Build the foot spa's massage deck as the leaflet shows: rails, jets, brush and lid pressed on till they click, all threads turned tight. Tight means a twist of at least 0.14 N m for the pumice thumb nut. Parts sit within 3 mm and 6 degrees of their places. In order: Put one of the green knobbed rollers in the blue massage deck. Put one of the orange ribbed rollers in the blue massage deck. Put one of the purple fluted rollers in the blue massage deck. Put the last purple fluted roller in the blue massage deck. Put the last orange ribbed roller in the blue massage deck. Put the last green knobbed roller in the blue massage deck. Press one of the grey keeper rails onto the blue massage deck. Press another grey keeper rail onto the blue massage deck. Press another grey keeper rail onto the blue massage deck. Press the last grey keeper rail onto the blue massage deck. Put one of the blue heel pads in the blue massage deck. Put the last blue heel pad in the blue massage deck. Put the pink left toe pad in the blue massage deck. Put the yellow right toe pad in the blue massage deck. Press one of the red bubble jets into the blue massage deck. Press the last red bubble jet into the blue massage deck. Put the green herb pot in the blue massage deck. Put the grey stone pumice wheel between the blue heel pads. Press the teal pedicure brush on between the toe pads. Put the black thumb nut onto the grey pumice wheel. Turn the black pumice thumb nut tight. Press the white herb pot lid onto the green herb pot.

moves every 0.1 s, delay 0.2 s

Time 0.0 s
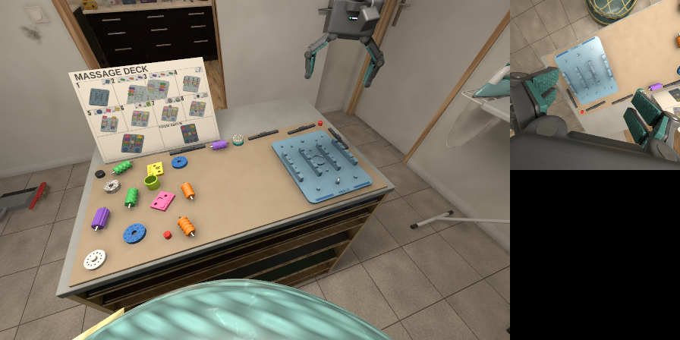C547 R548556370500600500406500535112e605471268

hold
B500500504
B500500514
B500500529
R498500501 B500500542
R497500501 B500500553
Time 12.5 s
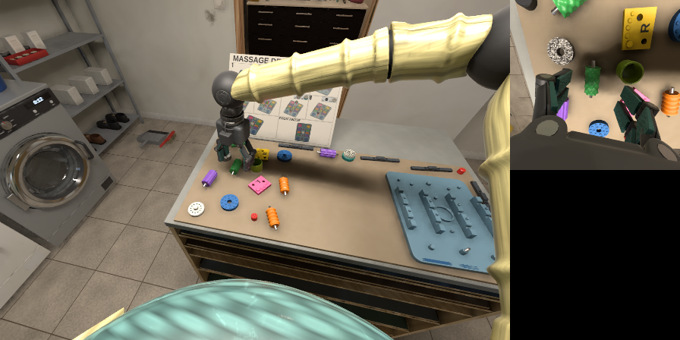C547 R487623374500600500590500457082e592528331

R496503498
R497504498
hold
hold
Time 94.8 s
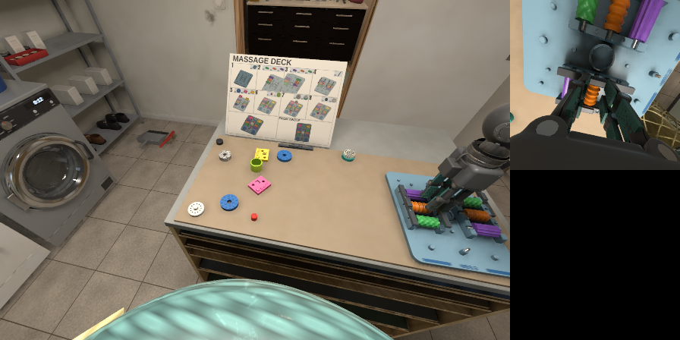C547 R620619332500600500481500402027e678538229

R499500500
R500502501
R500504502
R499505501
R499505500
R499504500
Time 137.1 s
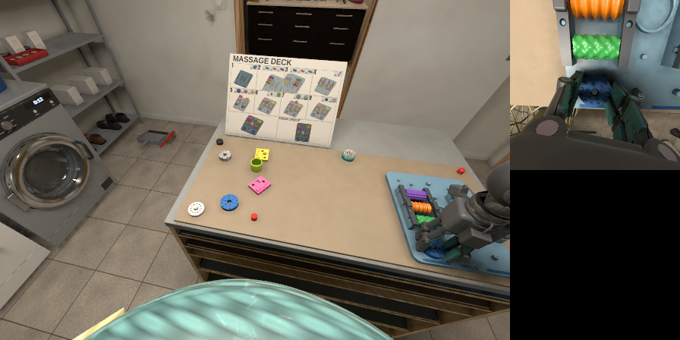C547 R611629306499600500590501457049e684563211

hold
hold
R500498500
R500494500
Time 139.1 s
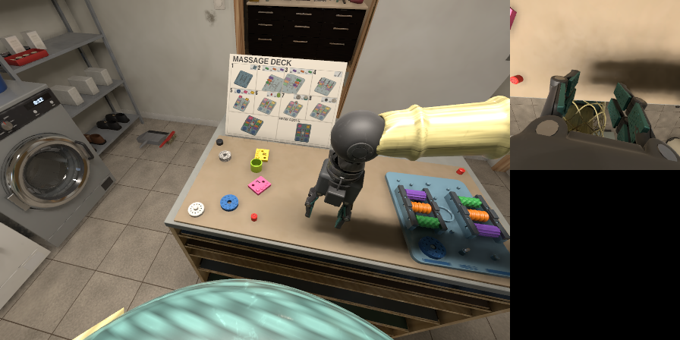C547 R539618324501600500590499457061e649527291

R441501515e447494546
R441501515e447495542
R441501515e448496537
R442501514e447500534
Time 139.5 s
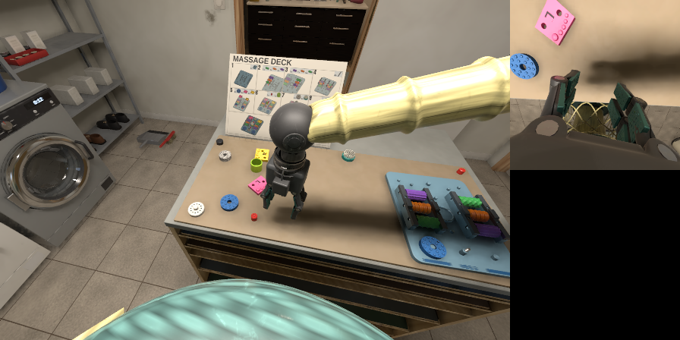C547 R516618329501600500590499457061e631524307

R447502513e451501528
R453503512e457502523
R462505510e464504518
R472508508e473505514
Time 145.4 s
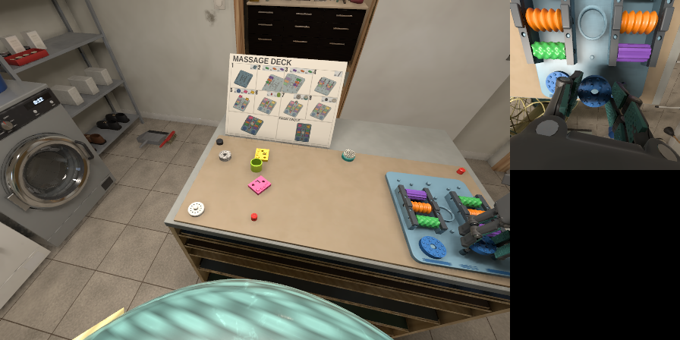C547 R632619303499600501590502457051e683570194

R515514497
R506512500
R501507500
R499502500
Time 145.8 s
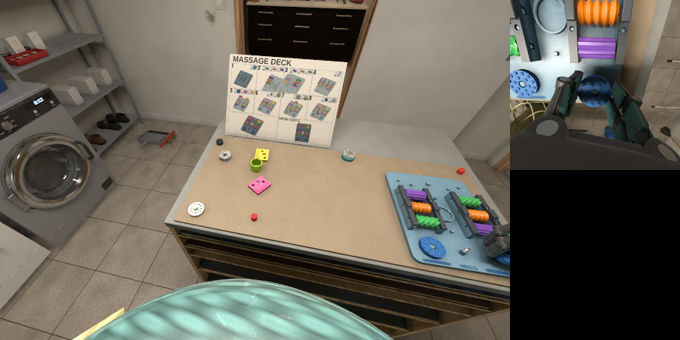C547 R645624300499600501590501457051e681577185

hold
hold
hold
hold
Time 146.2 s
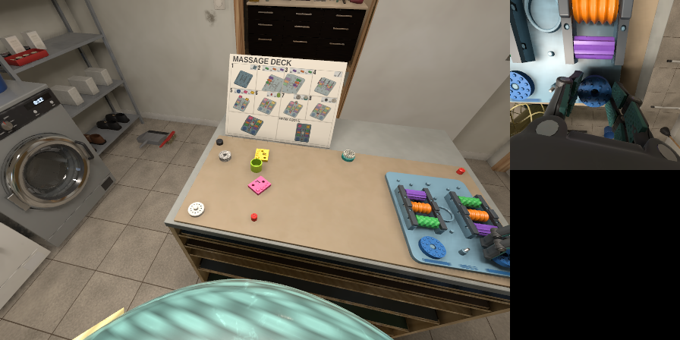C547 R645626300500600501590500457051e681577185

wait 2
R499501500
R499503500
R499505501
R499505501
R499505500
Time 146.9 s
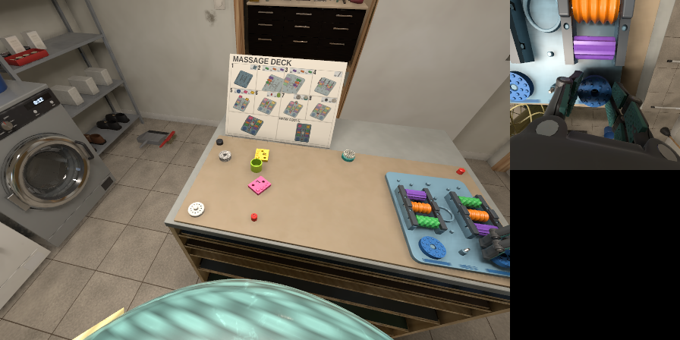C547 R645627300500600501590500457051e681577185

R499504500
R500505500
R500505500
R500504500
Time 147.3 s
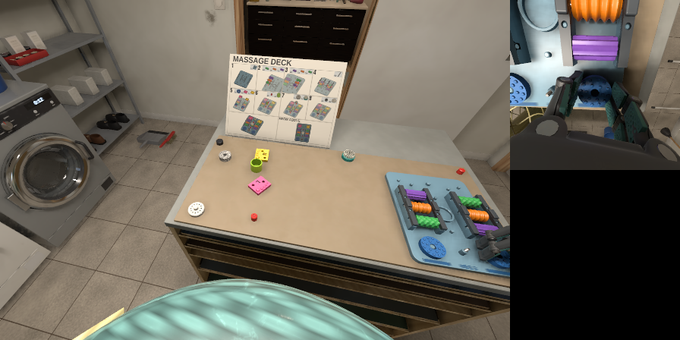C547 R645629300500600501590500457051e681577185

hold
hold
R500500500
hold
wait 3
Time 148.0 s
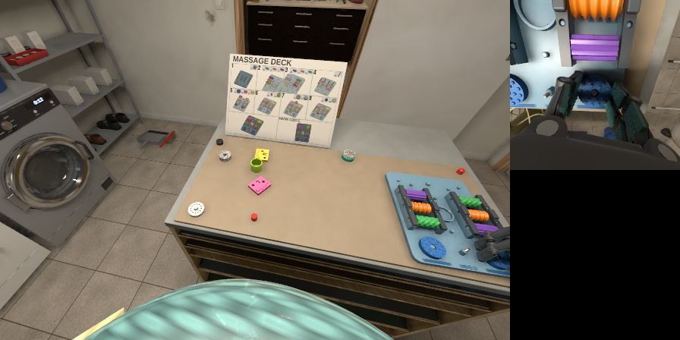C547 R645630300500600501590501457051e681577185

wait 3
R500500500500500500510
hold
hold
R499499500
R499498500
R499494500
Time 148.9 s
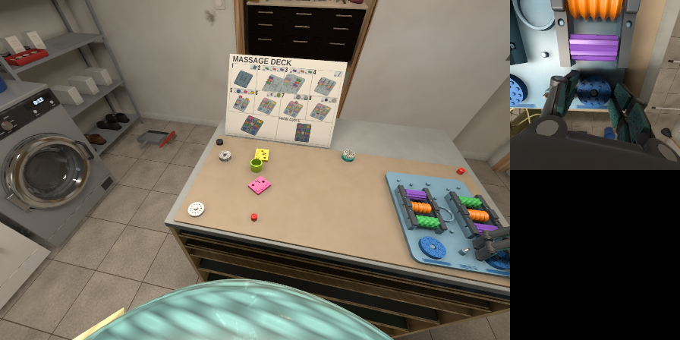C547 R645630300500600501590501457061e681577185

R498488501
R493477503
R484471507499501500500
R466476515499505500500
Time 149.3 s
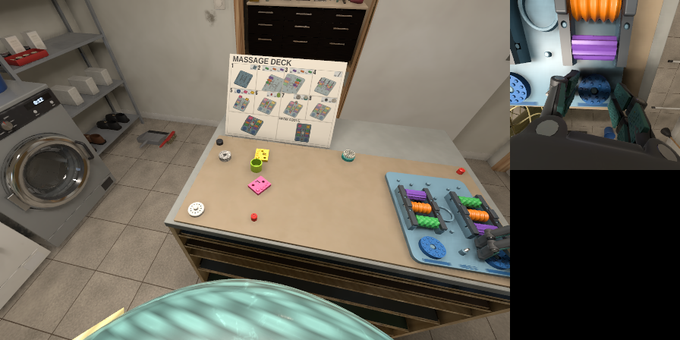C547 R645628300500600501590501457061e681577185

R451485521500511500500
R444494524500518500500
R441499525500523500500
R441501526500526501500e498469561
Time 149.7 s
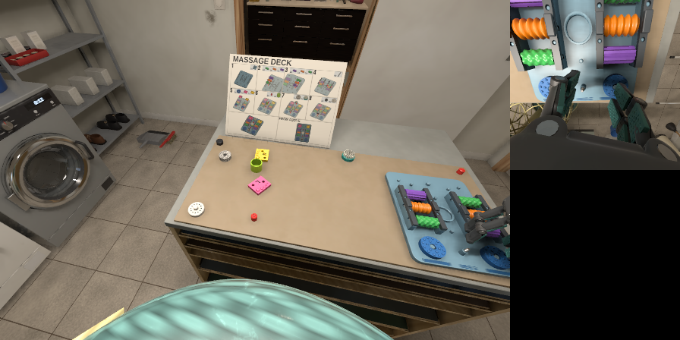C547 R628617307500600500584500446061e684564204

R441501526501526501500e494470562
R441501525501526501500e489470565
R441500525501527501500e484470566
R441501525501527502500e479471565
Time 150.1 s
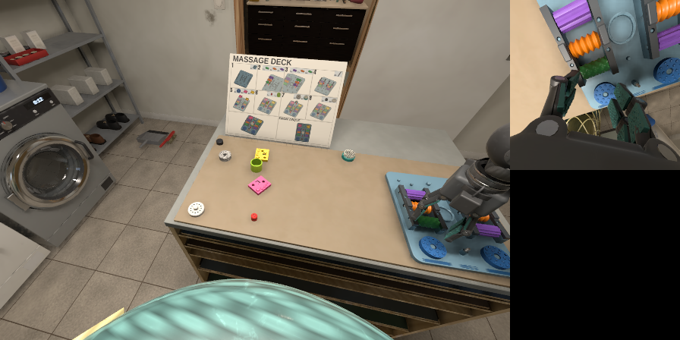C547 R606617317501600500562499421061e682552225

R441501525501527502500e475473565
R441501526500527501500e471474566
R441501526500527501500e465476565
R441501526501526501500e461478561
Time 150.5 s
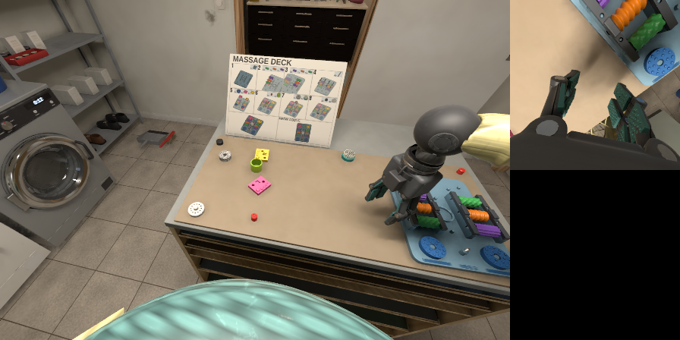C547 R581618328501600500526500403061e673539254

R441501525501526501500e458479558
R441501525501527502500e455481554
R441501525501527502500e452483550
R441501525501527501500e449485547
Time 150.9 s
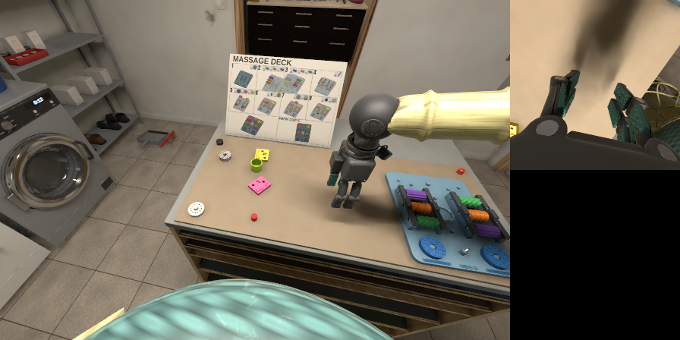C547 R552618340501600500480500402061e650526288

R441500525500527501500e447487544
R442500526500525501500e447489540
R445501524501522501500e448491535
R451503521501517501500e454495529
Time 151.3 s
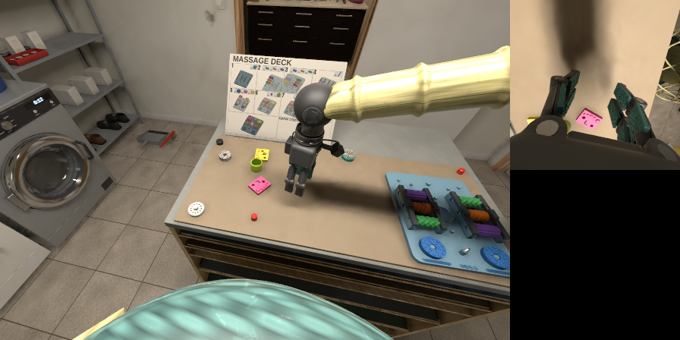C547 R527618351501600499443500418061e627520308

R458504518501510501500e461500524
R468507515501505501500e471504519
R478509511e480506514
R489509506
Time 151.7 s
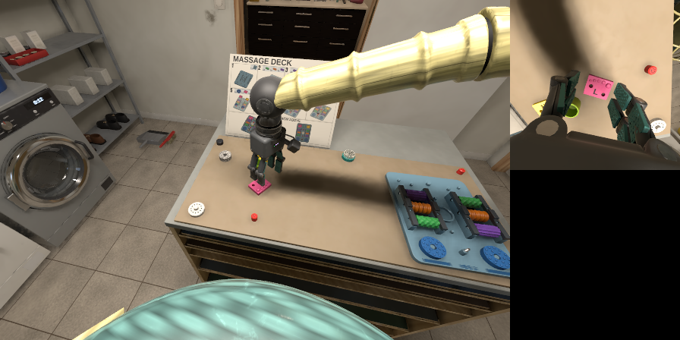C547 R509620359501600499427500431061e612519317

R497508502
R500505500
hold
R500500500
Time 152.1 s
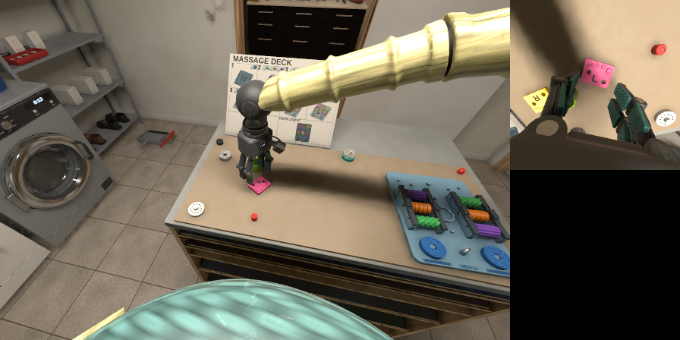C547 R502624362500600500426500432061e606521322

hold
hold
R500500500500500500513
R501503498
R504507496
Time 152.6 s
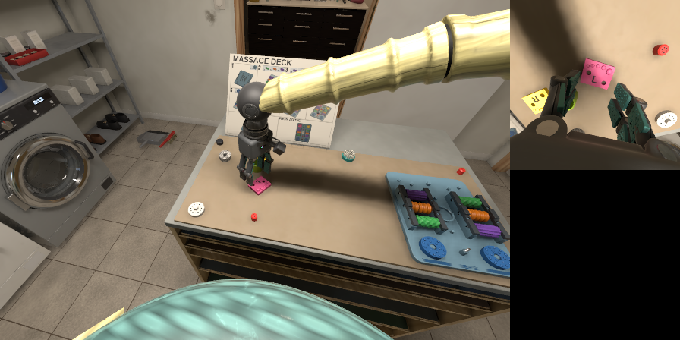C547 R503624362500600500426500432061e606521321

R506512494
R507515492e506506501
R506516494e505508502
R504514497e502506502
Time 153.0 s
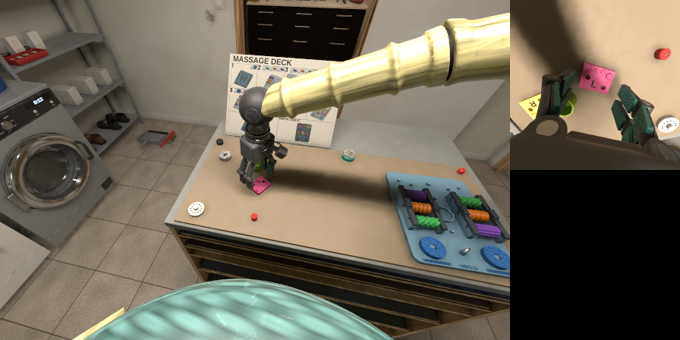C547 R504627360500600500426500432074e607521321

R501509498e500504502
R500505499
R500503500
hold
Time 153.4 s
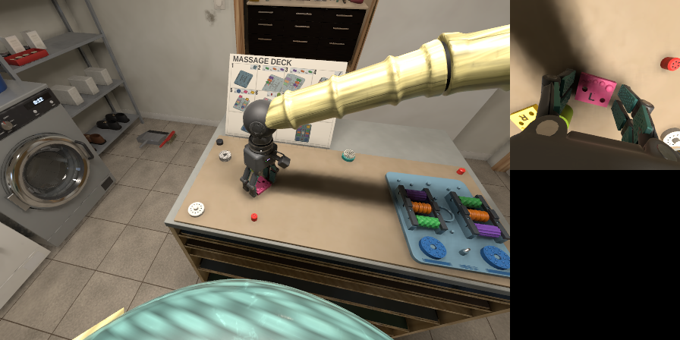C547 R506633358500600500426500432074e608524322

hold
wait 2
R500500500500500500474
hold
hold
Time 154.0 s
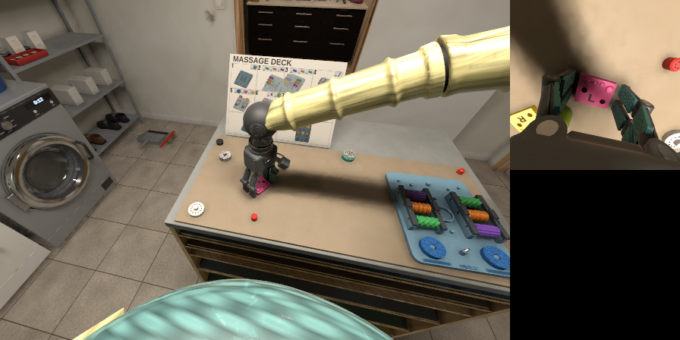C547 R506634358500600500426500432074e608524322

hold
hold
hold
R499497500
R499491499
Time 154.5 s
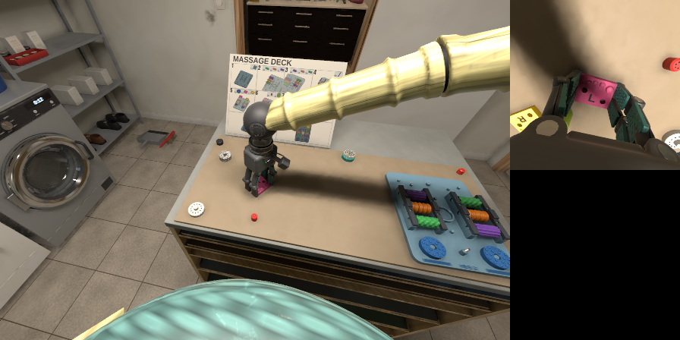C547 R506634358500600500426500432057e608524322

R502481499
R508471500e511489488
R521469501500495500500e524492482
R540477501500487500500e539499476
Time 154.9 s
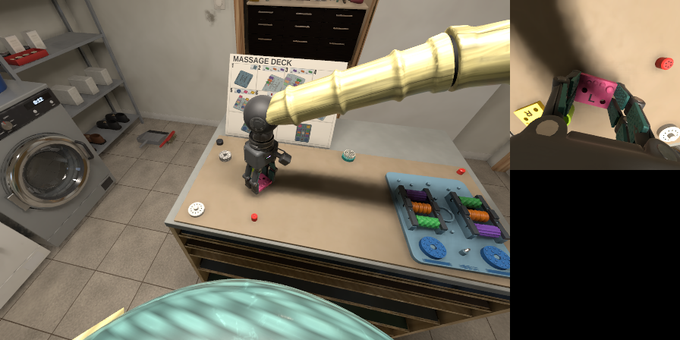C547 R507628358500600500426500432057e609522321

R552486501500479500500e547508473
R553494501500473499500e546514474
R549499501500469499500e542518476
R548500501499467499500e539518476
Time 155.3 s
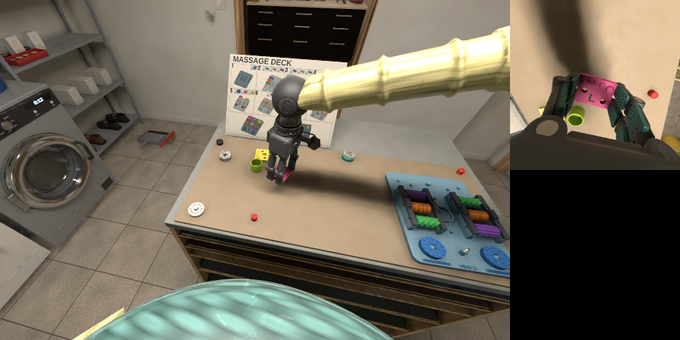C547 R524619359499600501444500417057e624521311

R549500501500467499500e537517474
R549500501500468499500e535518473
R549500501500468499500e533518472
R548500501500468499500e531517471
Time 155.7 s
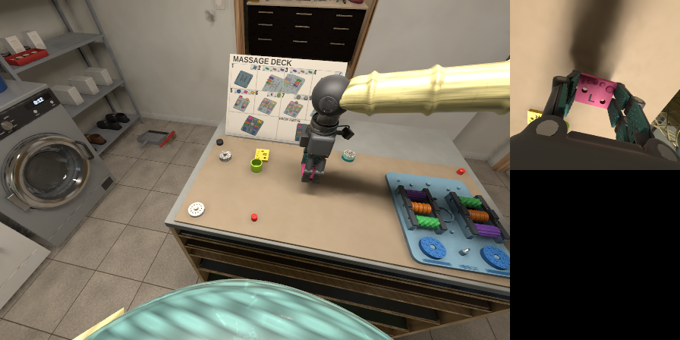C547 R549619359499600500497500400057e647532296

R548500501500468499500e529516470
R548500501500468499500e526517471
R549500501500468499500e525516470
R549500501500468499500e522514470
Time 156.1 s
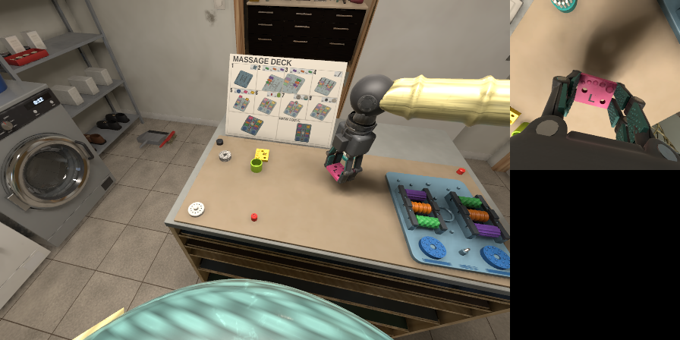C547 R567619359499600500539500408057e657537286

R548499501500468499500e520514471
R548500501500468499500e518514472
R548500501500468499500e517513472
R548500501500468499500e515513473
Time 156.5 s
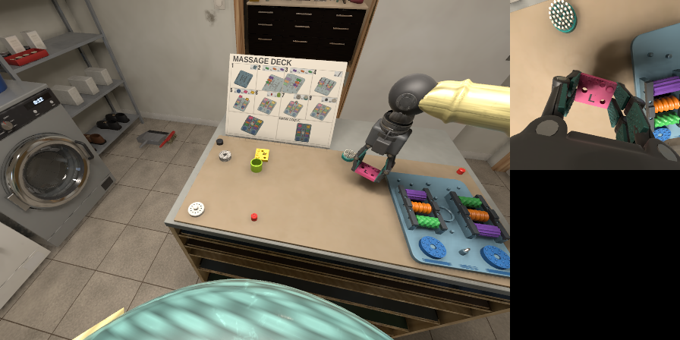C547 R589619359499600500578500438057e668544272

R547501501500473499500e513512475
R545504501500482499500e511511477
R537509501500490499500
R525514500
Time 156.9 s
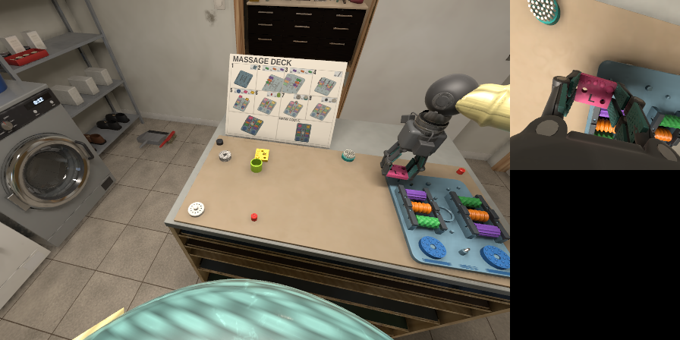C547 R610619360499600500597501476057e674550260

R512515500500499500500
R504512500
R500507501
hold
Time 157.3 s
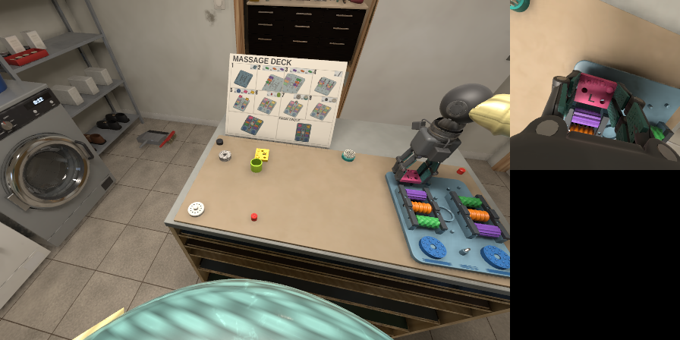C547 R620625360499600500598501482057e677554255

R499500500
hold
hold
hold
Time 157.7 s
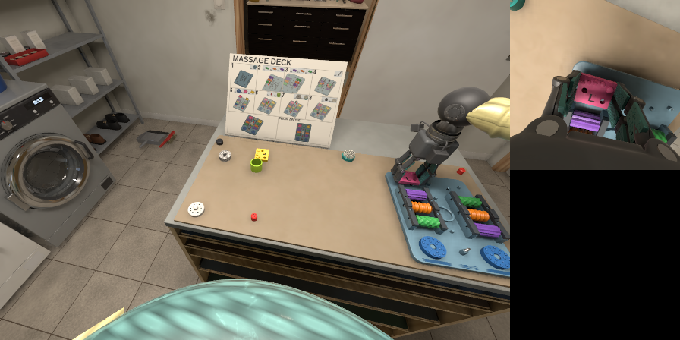C547 R620626360499600500598501482057e677554255

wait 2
R500500500
R501502500500499499500
R501504499
R500505499
R499504500
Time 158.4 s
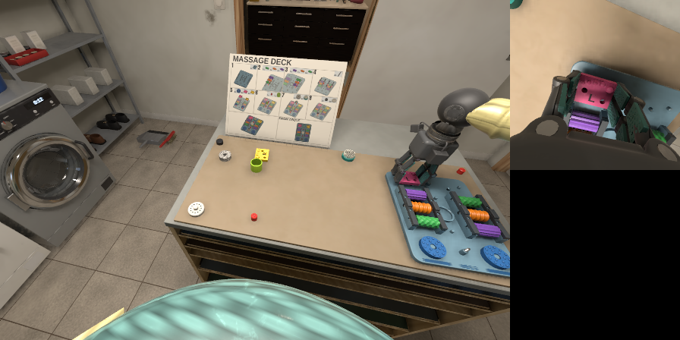C547 R620627360500600500599500483057e677555255

R499504500
R499505500
R500505500
R500503500
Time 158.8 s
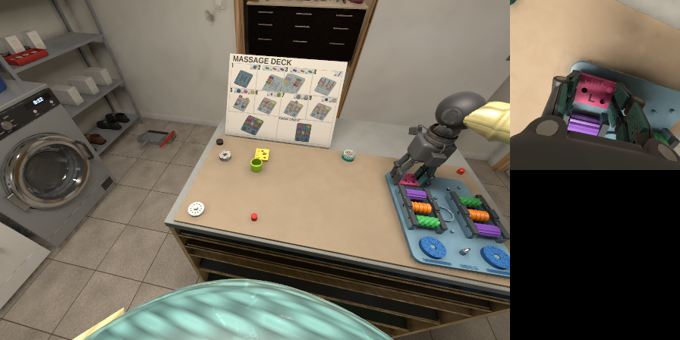C547 R620629360500600500599500483057e677555255

hold
hold
R500502500500500500510
R500501500500500500508
hold
